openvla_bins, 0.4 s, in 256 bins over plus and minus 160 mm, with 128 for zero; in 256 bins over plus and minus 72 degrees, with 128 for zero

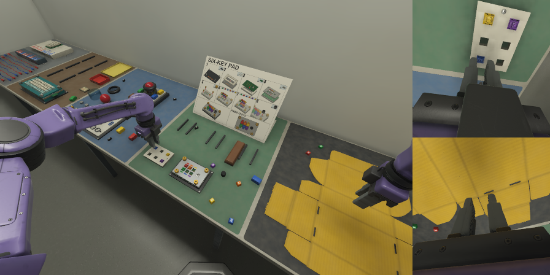R 446 175 492, 0 66 75, -66 56 -50, 24. L -229 23 758, 0 66 75, -52 64 -57, 16. Base. Camera 638, 0 -66 -75

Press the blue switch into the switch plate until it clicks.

128 128 128 128 128 128 65 128 130 130 128 128 128 43 128 128 128
